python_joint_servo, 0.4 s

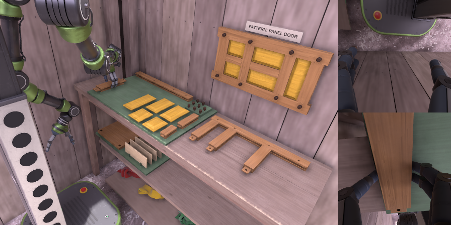R joints -44 37 49 31 -61 124, 506 257 881, -1 -3 -100, 1 -100 3, 52, tips 0 -35 145, 12 34 146, -12 34 146. L joints 0 -20 68 0 -98 0, 110 221 618, -17 0 -98, -98 0 17, 126, tips 0 75 145, 12 -74 147, -12 -74 147. Torso joints 706. Base. Camera -247 -952 1574, 62 56 -54, 70 -72 5
right.servo_j([-0.768, 0.642, 0.856, 0.545, -1.069, 2.169])
right.gripper.move(0.052)
right.move_thumb(0.000, -0.035, 0.145)
right.move_index(0.012, 0.034, 0.146)
right.move_middle(-0.012, 0.034, 0.146)
left.servo_j([-0.006, -0.349, 1.191, 0.003, -1.713, 0.005])
left.gripper.move(0.126)
left.move_thumb(0.000, 0.075, 0.145)
left.move_index(0.012, -0.074, 0.147)
left.move_middle(-0.012, -0.074, 0.147)
torso.move(0.706)
base.move(0.000, 0.000, 0.000)

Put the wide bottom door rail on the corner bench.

right.servo_j([-0.768, 0.637, 0.890, 0.538, -1.094, 2.186])
right.gripper.move(0.036)
right.move_thumb(0.000, -0.023, 0.143)
right.move_index(0.012, 0.024, 0.144)
right.move_middle(-0.012, 0.023, 0.144)
